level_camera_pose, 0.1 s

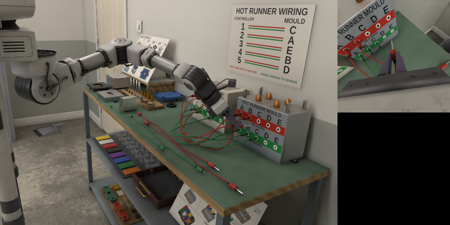R 250 361 959, 70 71 5, 5 1 -100, 14. Base. Camera 505, 1 32 95, 100 -3 0
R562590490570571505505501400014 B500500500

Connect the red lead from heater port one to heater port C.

R565590494569571516522501402000
